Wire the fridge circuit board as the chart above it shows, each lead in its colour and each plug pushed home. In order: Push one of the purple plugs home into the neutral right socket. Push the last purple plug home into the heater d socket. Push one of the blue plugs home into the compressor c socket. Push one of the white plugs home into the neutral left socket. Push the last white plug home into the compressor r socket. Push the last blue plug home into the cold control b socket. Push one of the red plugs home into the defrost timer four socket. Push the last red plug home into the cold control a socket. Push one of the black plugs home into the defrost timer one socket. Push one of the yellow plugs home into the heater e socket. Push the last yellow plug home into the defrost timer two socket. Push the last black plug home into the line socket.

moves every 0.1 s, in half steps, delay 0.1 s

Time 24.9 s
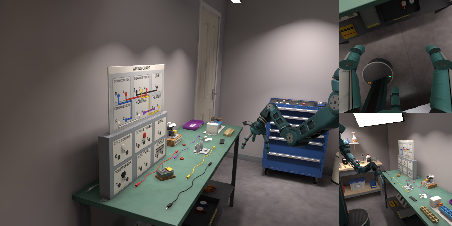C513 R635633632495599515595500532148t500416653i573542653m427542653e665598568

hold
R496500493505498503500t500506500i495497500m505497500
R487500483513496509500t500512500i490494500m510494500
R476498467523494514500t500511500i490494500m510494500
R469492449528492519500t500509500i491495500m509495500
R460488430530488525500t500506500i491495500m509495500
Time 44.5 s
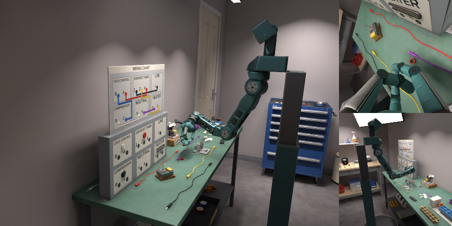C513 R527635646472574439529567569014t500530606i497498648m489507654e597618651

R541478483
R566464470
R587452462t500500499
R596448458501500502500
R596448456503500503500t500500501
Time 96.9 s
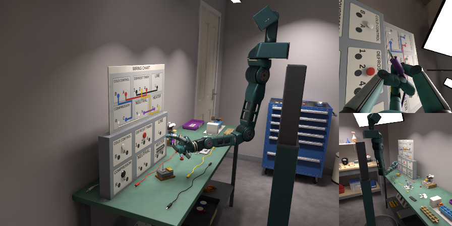C513 R500603574420448471544416531016t500530603i497498644m513492628e614609622

R506512482523496502500
R504514484523496502500
R504514484521496503500
R504516484521496503500
R504514484523496502500
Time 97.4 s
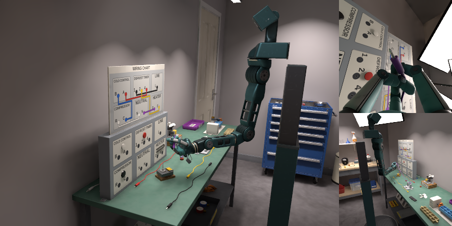C513 R502607569422453458545412514016t500530603i497498644m513492628e615609622

R505514486523498502500
R505516486523498502500t500499502
R505518488521496503500
R505520488521496503500t500499503
R503520489523496502500
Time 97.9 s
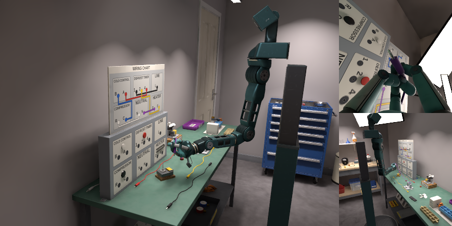C513 R503612565425461447547412497016t500530603i497498644m513492628e615609622

R503518489523496502500
R504518491523498502500
R506520490521498503500
R506520492521496503500
R504520493523496502500
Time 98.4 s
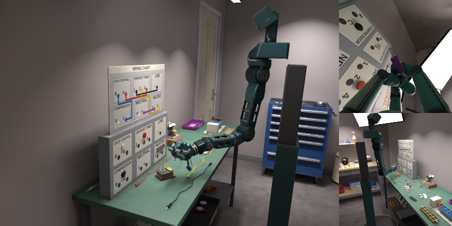C513 R504618562427472437550416480016t500530603i497498644m513492628e615609621

R505520495523496502500
R505522495523496502500t500499502
R503522497523498502500
R503522497523498502500t500499503
R503522497521496503500
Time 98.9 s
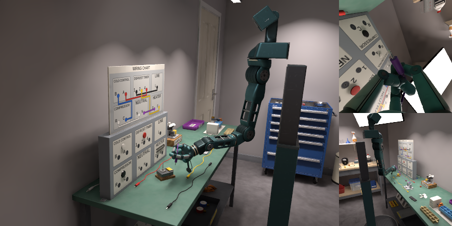C513 R505624561430485430552423463016t500530603i497498643m513492628e615609621

R504524499523496500500
R504522501523498500500
R504522501523498502500
R504522501523496502500
R504522501523496500500
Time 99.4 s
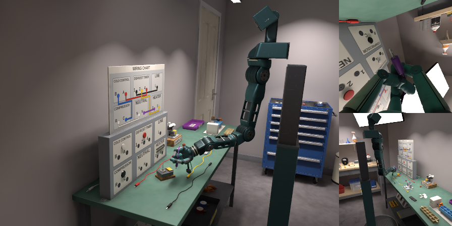C513 R507631560432500426555433450016t500530603i497498643m513492628e615609621

R503522503521498501500
R503522505521498503500
R504524507523496502500
R504524507523496500500
R503522510523498500500
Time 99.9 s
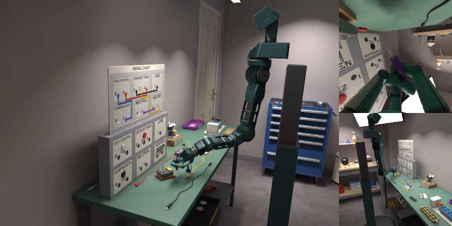C513 R508638562434515426557446438016t500530604i497498643m513492628e615609621

R503520510523498500500
R503522510523498500500
R502516508517498502500
R501506504508498500500
hold
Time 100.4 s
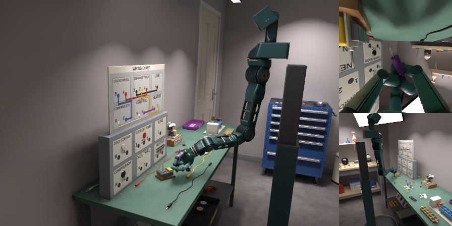C513 R508642564436526428559457432016t500530604i497498643m513492628e615609621

hold
R500500500t500499503
R501504502504500501500
R502512506513500501500
R503518512519498501500t500499503
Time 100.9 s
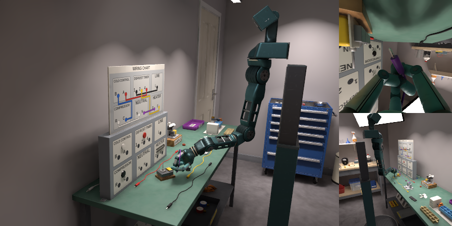C513 R508644565436530429559460430016t500530603i497498643m513492628e615609621

R502520514523498500500
R502520516523498500500
R502518516523498500500
R503520518525498500500
R503518518523498500500
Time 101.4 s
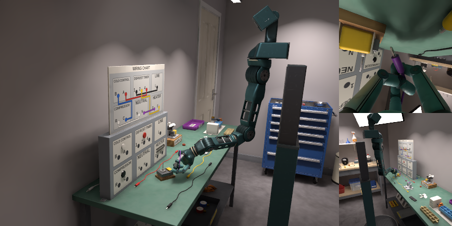C513 R509649569437544436561476424016t500530603i497498643m513492628e615609621

R503516520523498500500
R503516520523498500500t500499503
R503516520523498500500
R504516522522498498500
R502514522524498498500t500499503
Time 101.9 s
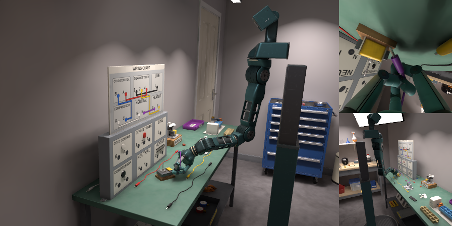C513 R510654575439557445562492422016t500530603i497498643m513492628e615609621

R502512524525500500500
R502512524523500500500
R502512524522500498500
R503510526522498498500
R503508526523498500500
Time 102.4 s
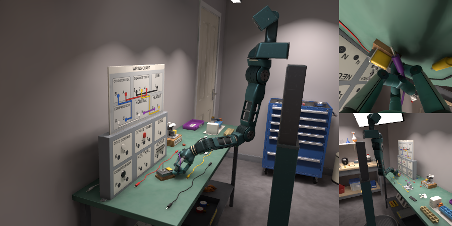C513 R511657581440567457563507422016t500530604i497498643m513492627e615609621

R501508529525500500500
R501508529524500498500t500499503
R503506528522500498500
R503504528522500498500
R503504528522500498500t500499503
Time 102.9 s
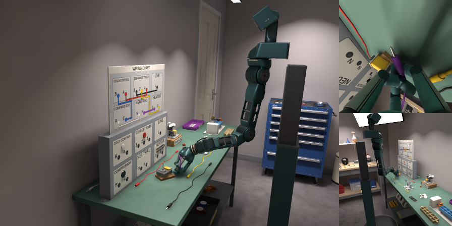C513 R511660589441576472563523426017t500531603i497498643m513492628e615609621

R501502529523500500500
R504502530525502500500
R504500530524502498500
R504498530522500498500
R502498531522502498500
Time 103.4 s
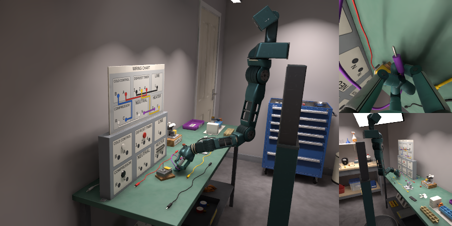C513 R512660598442581490563537432017t500531604i497498643m513492627e615609621

R504498530524502498500
R504494530524502498500t500499503
R504494532522502498500
R506492531522502498500
R506492531524502498500t500499503
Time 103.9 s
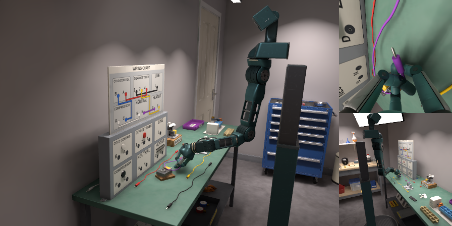C513 R513659607443582508563550441017t500531603i497498643m513492627e615609621

R506492530524502498500
R506496530522504498500
R505508526520504497500
R503514520516502498500
R501508510
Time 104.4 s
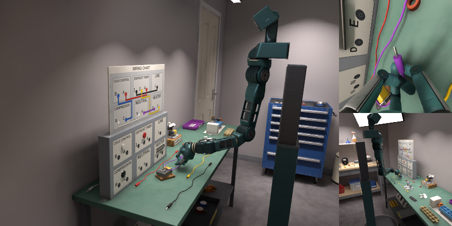C513 R515659615446580527563560451017t500531603i497498643m513492627e615609621

R501502504
Rt500499503
hold
hold
Ri517510509m492505512
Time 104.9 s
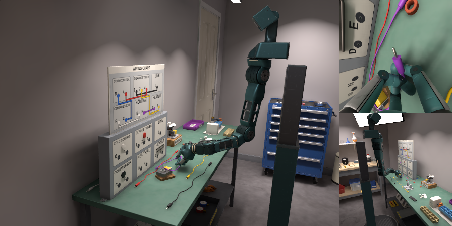C513 R515659616446579528563560451017t500531604i497498643m513492627e615609621

Rt500499503i519511509m481511517
Ri520511509m481511517
Ri517510504m479512515
Ri507504501m481511511
Ri505503501
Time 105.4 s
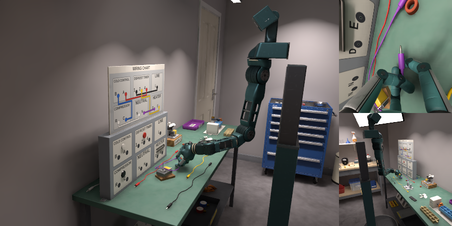C513 R515659616446579528563560451022t500530607i517510652m493504647e615609621

Ri504502501
Rt500500499
Ri504502502
hold
Rt500500501i504502503
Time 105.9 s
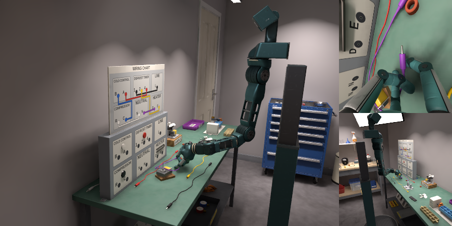C513 R515659616446579528563560451031t500530606i518510652m482510652e615609621

hold
Ri504502503
R500498500
R500492500
R499488502i503502501
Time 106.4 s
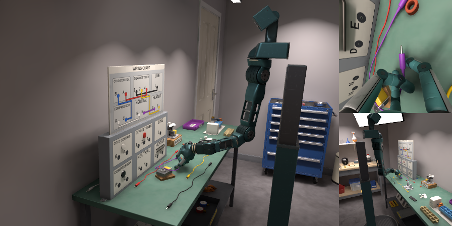C513 R515659616446579528563560451032t500530607i519511654m482510652e615609621

R498486501i501500499
R500490500i498499498
Ri497498498
hold
hold
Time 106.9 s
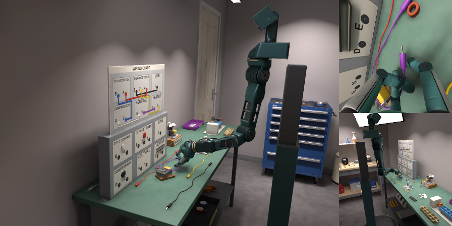C513 R515656616446579528563560451032t500530607i519511653m482511652e615609621

Ri502501500
Ri515509500
Ri517510501
Ri518510501
Ri519511500
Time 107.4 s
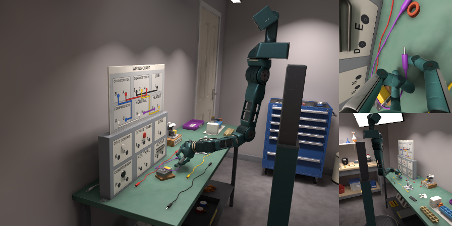C513 R515656616446579528563560451043t500530607i533519654m482511652e615609621

Ri515509499
Ri513507498
Ri517510497
Ri520511496
Ri522513496
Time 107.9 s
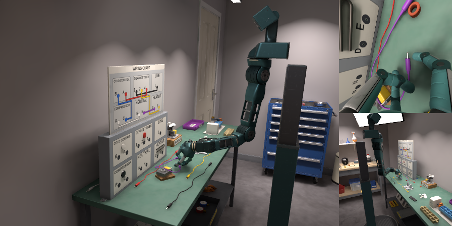C513 R515656616446579528563561452055t500530607i549528651m482511652e615609621

Ri519511497
Ri512507500
Ri503502503
Ri495497505
Ri490494506
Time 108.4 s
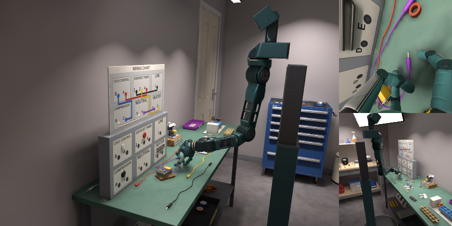C513 R515655615446579529564560452059t500530607i554531652m482511652e615609621

Ri488493505
Ri485491503
Ri488493499
Ri497499496
Ri510506495
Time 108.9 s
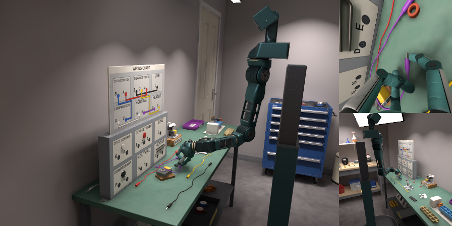C513 R515656616446580528564560452045t500530607i536521654m482511652e615609621

Ri511506495
Ri515509497
Ri518510498
Ri518510500
Ri512507501
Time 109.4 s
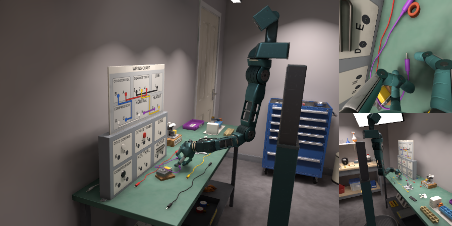C513 R515656616446579528563561452057t500530607i551529650m482511652e615609621

Ri506503503
Ri501501504
R502502501i498499505
R501490502i496498504
R499474502i495497502
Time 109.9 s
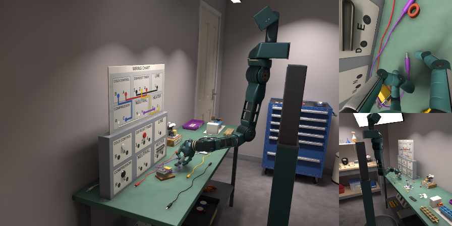C513 R515654615446580528564560452056t500530607i550529655m482511652e615609621

R498460501i496498499
R500456500i500500497
R502460499
R501470502
R500486500
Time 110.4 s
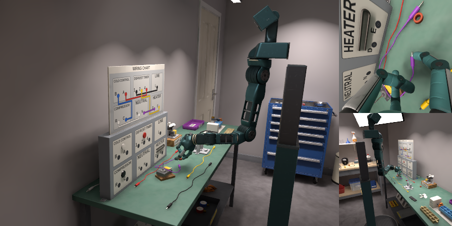C513 R515644616446579528563560451054t500530607i547527653m482511652e616609621

hold
hold
hold
Rm484509501
Rm482510502
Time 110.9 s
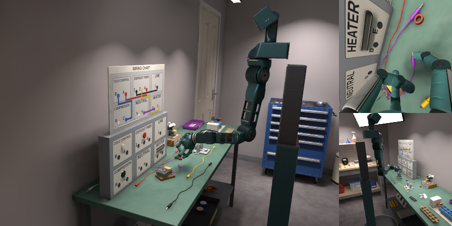C513 R515644616446579528563560451055t500530607i548528653m482511652e616609621

Rm482510501
Rm482511500
Rm485509499
hold
hold
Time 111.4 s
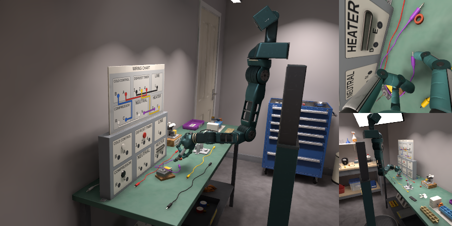C513 R515644616446579528563560451076t500530607i548528653m454527653e616609621

hold
hold
hold
R486502502496510493500
R472506503490520484500
R466506503487524481500
